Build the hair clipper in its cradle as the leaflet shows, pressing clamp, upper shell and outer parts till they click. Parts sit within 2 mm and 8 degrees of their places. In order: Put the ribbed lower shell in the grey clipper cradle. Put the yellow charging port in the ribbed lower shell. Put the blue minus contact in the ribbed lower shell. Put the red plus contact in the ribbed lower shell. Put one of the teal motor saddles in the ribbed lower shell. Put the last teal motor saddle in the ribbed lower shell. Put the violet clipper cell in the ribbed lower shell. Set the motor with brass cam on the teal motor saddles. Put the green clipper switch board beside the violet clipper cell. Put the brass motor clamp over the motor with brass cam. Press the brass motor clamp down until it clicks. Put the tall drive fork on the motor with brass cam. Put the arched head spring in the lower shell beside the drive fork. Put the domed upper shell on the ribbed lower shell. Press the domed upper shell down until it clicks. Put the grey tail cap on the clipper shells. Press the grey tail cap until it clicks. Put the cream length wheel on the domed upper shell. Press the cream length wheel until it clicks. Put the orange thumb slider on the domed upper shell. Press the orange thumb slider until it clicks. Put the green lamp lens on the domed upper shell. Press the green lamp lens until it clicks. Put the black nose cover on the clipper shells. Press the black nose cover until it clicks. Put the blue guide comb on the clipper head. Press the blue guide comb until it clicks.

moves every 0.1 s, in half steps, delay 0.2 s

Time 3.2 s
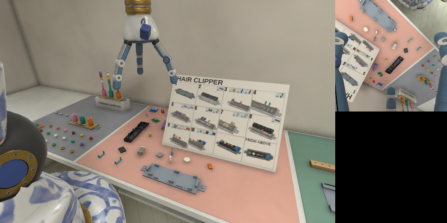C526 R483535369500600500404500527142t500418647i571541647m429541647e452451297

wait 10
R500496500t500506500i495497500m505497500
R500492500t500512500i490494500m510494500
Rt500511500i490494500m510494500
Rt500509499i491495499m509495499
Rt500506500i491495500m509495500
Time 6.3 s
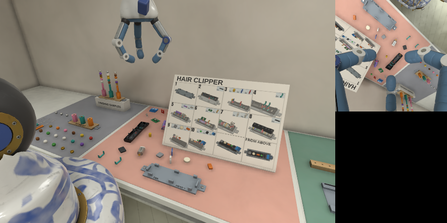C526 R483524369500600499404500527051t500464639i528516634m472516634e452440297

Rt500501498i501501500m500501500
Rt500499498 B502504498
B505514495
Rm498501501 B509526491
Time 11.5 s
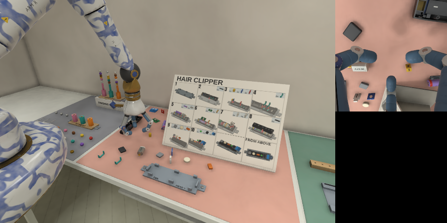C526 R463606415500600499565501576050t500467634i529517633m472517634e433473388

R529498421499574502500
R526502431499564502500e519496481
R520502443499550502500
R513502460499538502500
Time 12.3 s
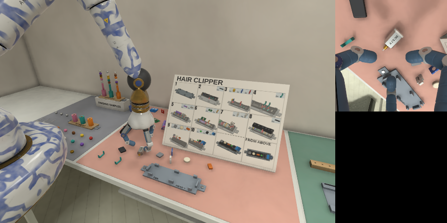C526 R473605388495600500600505500050t500467634i529517633m472517634e440470379

B500501500
B500508500
B501520499
B502532498
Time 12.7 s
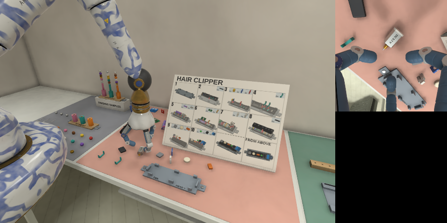C526 R473606388495600500600505498050t500467634i529517633m472517634e441470379

B502539498
B502540498
B501535498
B501525498
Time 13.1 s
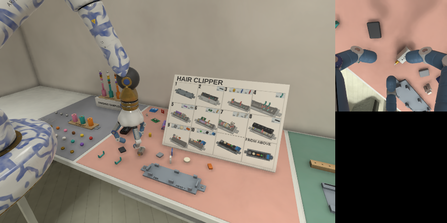C526 R461605394495600500600505497050t500467634i529517633m472517634e430470384

hold
hold
R503500497500500500500
hold
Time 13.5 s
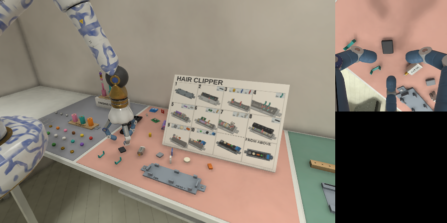C526 R453605398495600500600505497050t500467634i529517633m472517634e421470389

R497500501
hold
hold
hold
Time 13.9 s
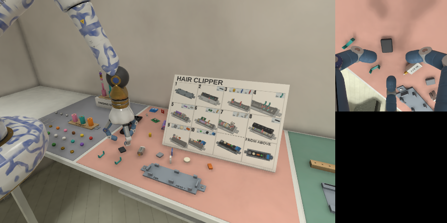C526 R454606397495600500600505497050t500467634i529517633m472517634e421470389

R505496525500506500500
R511492552499510502500
R514492580501516504500
R520492601501520504500
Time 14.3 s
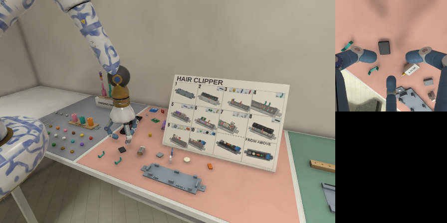C526 R455605401495600500600505494050t500467634i529517633m472517634e421470390

R524494615501524504500
R523498619503530505500
R517500612503544503500
R510500600503560503500
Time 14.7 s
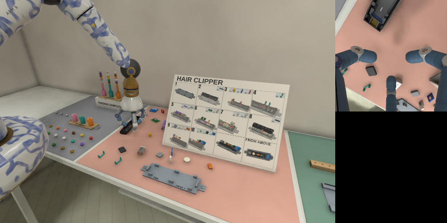C526 R459604423492600501597508478050t500467634i529517633m472517634e416477400

R499502575504570501500
R495502555502576501500
R492500544502578501500
R490500539502576501500
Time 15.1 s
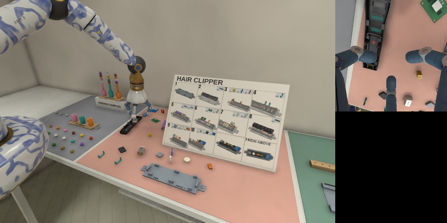C526 R461604441491599505582510444050t500467634i529517633m472517634e413487408

R489500534503576499500
R488502532503576499500
R486504531502574501500
R486504529502570501500
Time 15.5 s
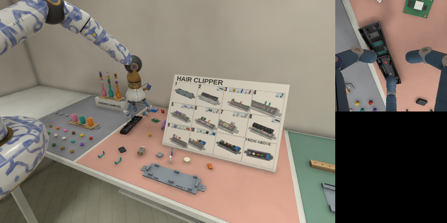C526 R459604450496599511532511406050t500467634i529517633m472517634e407490413

R490506524500560500500
R492508518500550500500
R494514513501534498500
R496518507501520498500e486520512
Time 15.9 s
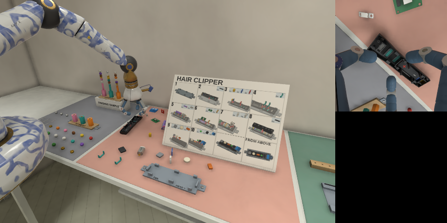C526 R456605456502599512484512402050t500467634i529517633m472517634e400493417

R499512504500510500500
R499504502
hold
hold
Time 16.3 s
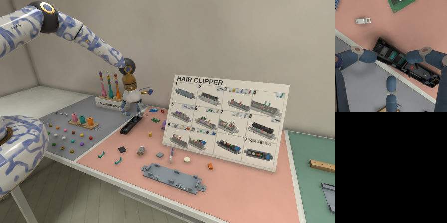C526 R456608458504599511470512405050t500467634i529517633m472517634e396497419

R494514505
R491528508
R494532506
R497528501
R500522500
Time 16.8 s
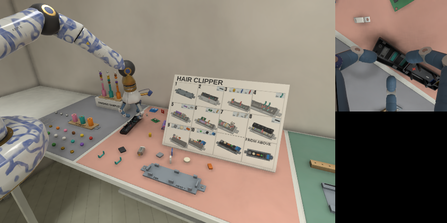C526 R455610458504599511471512405050t500467634i529517633m472517634e396499420

R500514500
hold
hold
R500500500
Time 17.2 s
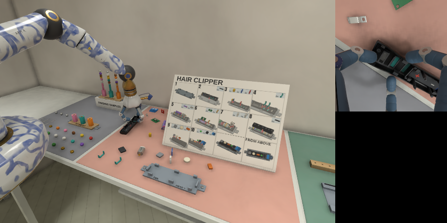C526 R455616459504599511471512405050t500467634i529517633m472517634e397502420

hold
Rt500503499i497498499m502498499
Rt500502499i498499499m501499499
Rt500504499i495497498m504497498
Rt500503500i497498500m503498500
Rt500501500i497498499m502499499
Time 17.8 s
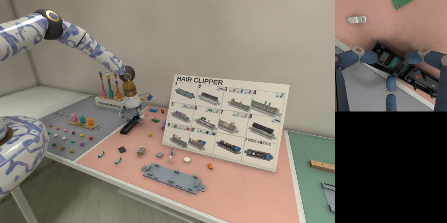C526 R455616459504599511471512405048t500468633i528516633m472516633e398502420

Rt500501499i495497498m504498498
Rt500501500i499500500m502500500
R500494500
R501488498i498501500m503500500
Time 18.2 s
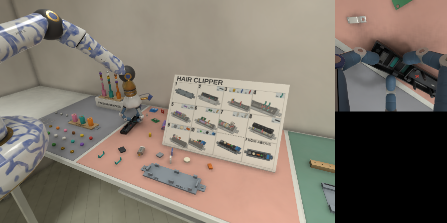C526 R455616459504599511471512405042t500471633i525514632m474514633e398502420

R502478492500488500500
R504470487500474500500
R507470479500456500500m503500499
R509476471500442500500i497500500
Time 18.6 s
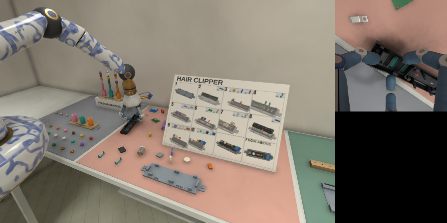C526 R455615459504599511472512405042t500472633i526514633m474514633e398500420

R513482466499432502500m504500499
R513484464497424501500i497500499m504499498
R513484464498424499500i496499498
R512484462500424500500m504499498e530480478
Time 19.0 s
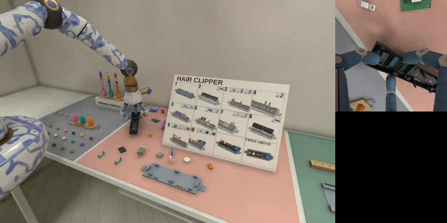C526 R456609454500599512507512401042t500472633i526515633m474515633e403493415

R513486458500422500500
R511488457498424499500i495499498m505499498
R511488457498424499500
R510488455500424500500
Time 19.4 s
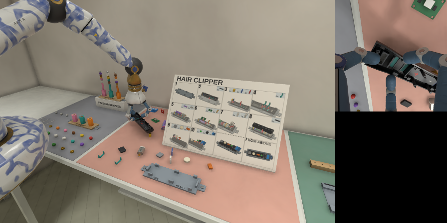C526 R459606445492599509565512425042t500472633i526514633m475514633e410489410

R511488453500424500500i495499497
R512490449498422499500i494499497
R511492447498422499500m506499498
R510492442500424500500
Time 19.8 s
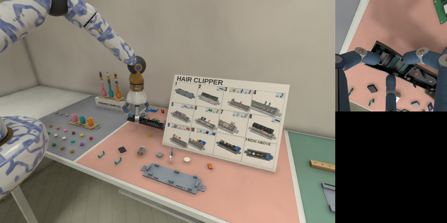C526 R461603435489599504595511472042t500472633i526514633m475514633e416484405

R511492438500426500500
R514494435498424499500i493499497m506499497
R517496432498424499500m507499497
R521498427501424498500
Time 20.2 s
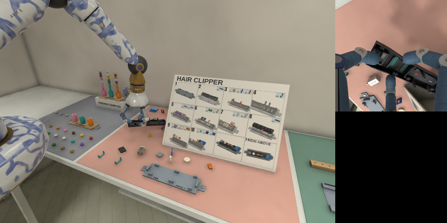C526 R463601422490599497595511528042t500472633i526514633m474514633e421479398

R527498422501424498500
R534500420498424499500
R541502418498422499500i492499497
R547502418500424500500m508500497
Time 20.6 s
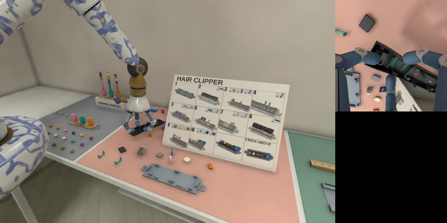C526 R467601409493600493571510570042t500472633i526514633m474514633e426474390

R554504416500422500500
R558508418500424500500
R562510423501424498500
R565508426501424498500i491499496m508499496
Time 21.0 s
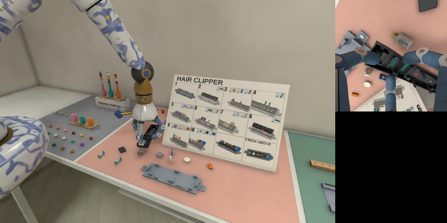C526 R478602389498600491514509599042t500472633i526514633m475514633e434473378

R567510429500424500500m509499496
R566512433500424500500e538522434
R567514435501426498500
R564514438501430498500i490499496
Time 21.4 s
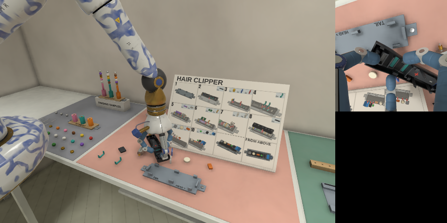C526 R492604373503600492458509590042t500472633i526514633m475514633e444476363

R557514447501438498500
R545516458500450500500m510499496
R530520472500466500500
R518522483501478498500
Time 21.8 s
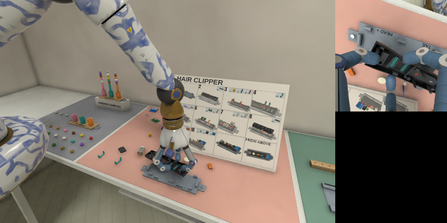C526 R505607360507600495419508558042t500472633i525514633m475514633e451482348

R508514494
Ri489498495m510499495
hold
Rm511499495
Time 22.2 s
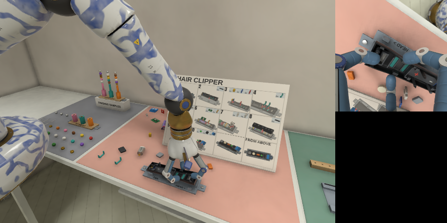C526 R510611356507600497410508542042t500472633i526514633m475514633e454487343

R500500500499500502500
R499502502502500507500i488498495
R499504504504500514500
hold
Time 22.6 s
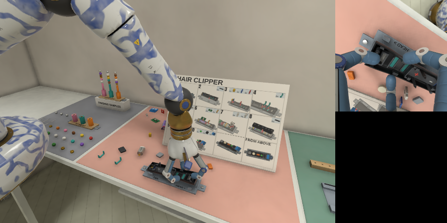C526 R510611356507600497410508542042t500472633i526514633m475514633e454487343

R497502501
R497502501m512499495
R500504500i487498495
R502510501i487498494
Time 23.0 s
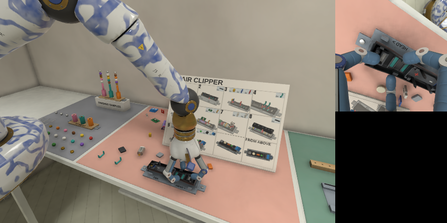C526 R510612357501600498410502543042t500472633i525514633m475514633e456490341

R500514500m512498495
R498514499
R500510500
R500504500m513498495
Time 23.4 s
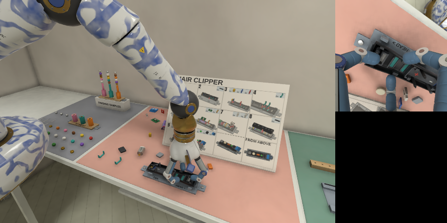C526 R510614357501600498410502543041t500472633i525514633m475514633e456491341

Ri486498494
hold
hold
Rt500496500i490501495m510501495
Rm509501496
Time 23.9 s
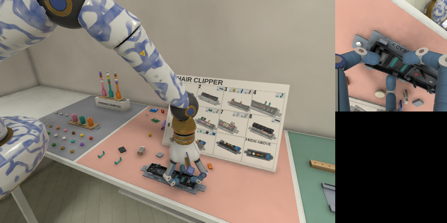C526 R510615357501600498410502543041t500472633i525514633m474514633e457492341

Ri491501496
Rt500497501i492501496m508501496
Ri492502496
Rt500497501i493502496m507502496
Rt500497502i493502497m507502497
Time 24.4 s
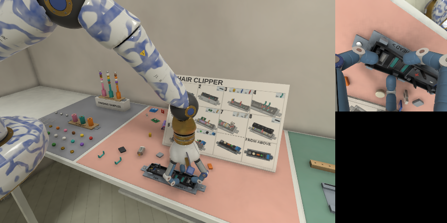C526 R510615357501600498410502543044t500469632i525515632m474515633e457492341

Rt500497502i494502498
Rt500497502m506501498
Ri495502498
hold
Rt500497502i496501499m505501499
hold
Ri497500499m504501499
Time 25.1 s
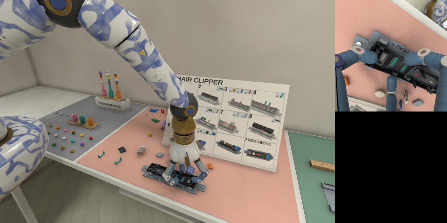C526 R509615357502600498410502543046t500468633i526517632m474516632e456492341

Rt500496501i497500499
Rt500499500i498499499m503500499
R500498500t500506500i500499500m500499500
R500490500t500512499i501499500m499499500
R493476508499506502500
R484462518500518500500t500505499
R468464540500538500500t500502500
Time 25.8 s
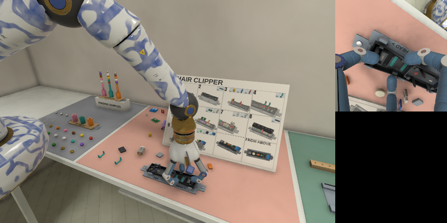C526 R509615357501600498410502543044t500471633i526516632m474516632e456491341

R451472562502558501500t500502500
R436480582501570503500t500501500
R428482595501572503500t500501500
R420484605499564502500t500501500
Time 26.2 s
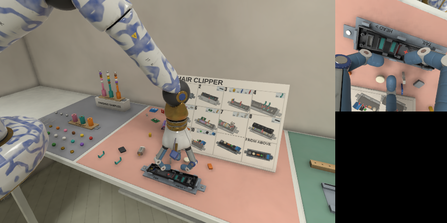C526 R503607365501600498424502565039t500479632i527516632m474516632e452483348

R422486607500552500500
R424488612502536501500t500501500
R428490614502520501500t500498499i497498499m503498499
R433494617t500497500i500499500m500499500
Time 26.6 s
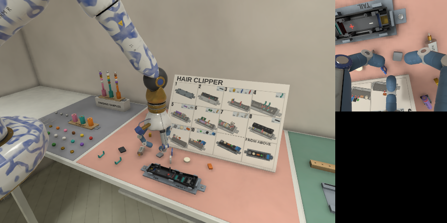C526 R489604383500600498458502591038t500480632i527516632m474516632e443476366

R440498622t500501501i495497501m505497501
R452504625501504503500t500501501i491495501m509495501
R462508624502510501500t500502500i491495500
R485506600502530501500t500501500i495497500m505497500
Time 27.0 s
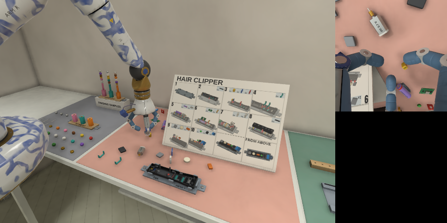C526 R474602408500600499470501595037t500479632i526515632m475515632e434475381

R506506567502554501500t500499500i498499499m502499499
R528504517503570499500t500503498i495497497m505497496e492522527
R539502477503574499500t500501500i498499500m501499500
R541502458503568499500t500502499i497498499m504498499
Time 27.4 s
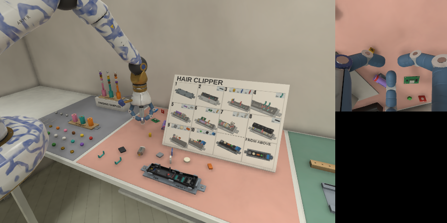C526 R469604433499600499493501600024t500481633i517510633m483510633e429482394

R535504457500556500500t500499501i501501502m499501502
R525512466500540500500i501501501
R516520478500524500500m498501501
R508516488500512500500
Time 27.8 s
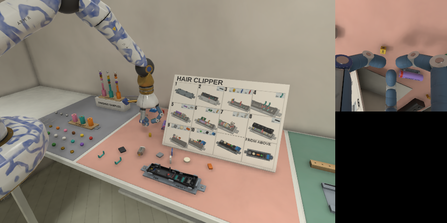C526 R476605427500600500537500593018t500482632i515508632m486508632e430484394

R503506497
hold
hold
R501514498
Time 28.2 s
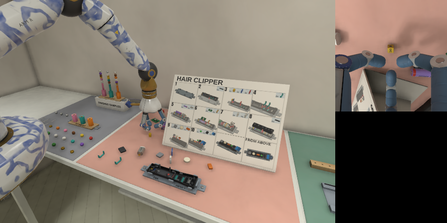C526 R479608423500600500551500586021t500481633i516509633m484509633e432486394

R499530497501500498500
R499534497
R500528500
R500520500
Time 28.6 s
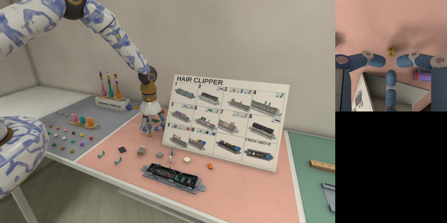C526 R479612423500600500551500586021t500481633i516509633m484509633e433487394

R500514500
hold
hold
hold
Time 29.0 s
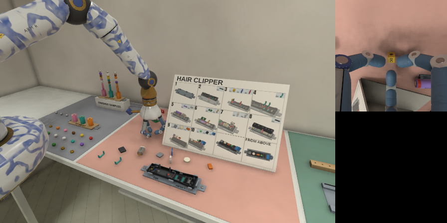C526 R479616423501600500551500586021t500481633i516509633m484509633e434491395

Rt500505500i496497500m504497500
hold
Rt500505500i496497500m504497500
Rt500504500i495498500m505498500
Rt500499500i500500499m505498500
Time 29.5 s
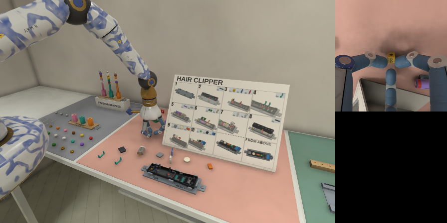C526 R479616423501600500551499586014t500485633i513507633m487507633e434491395

Rm505498500
Ri501499499m505497500
Rm505497500
Rt500503499i498498499m502499498
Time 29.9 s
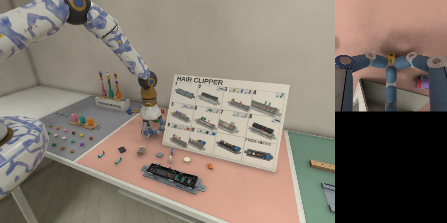C526 R479616423501600500551499586010t500485633i512508632m492505633e434491395

Rt500504498i495497498m502498497
Rt500501500i499500500m500499500
Rt500502499i497497498m503498499
Rt500503498i497497497
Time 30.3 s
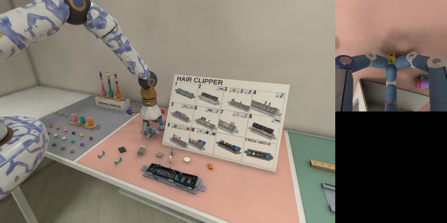C526 R479616423501600500551499586007t500485633i512508633m496503631e434491395

Ri497496497m504498498
R500498500
R500492500m502499499
R496482505500496500500i498496498m501500500
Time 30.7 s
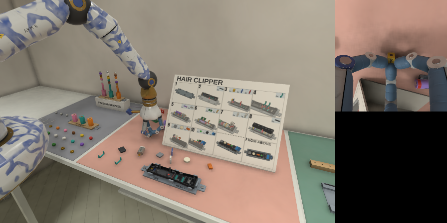C526 R479616423501600500551499586005t500485633i511508633m498501631e434491395

R489468515498490499500
R476458534496478499500
R462456559497464497500m501500499
R461458542495466496500
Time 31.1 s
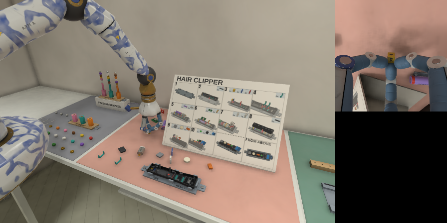C526 R477611425501600499547500588004t500485633i512508633m498501631e432488395

R473464485491484495500
R493474429492506493500
R514486395494526494500m501499499
R526496385493536496500i497495497
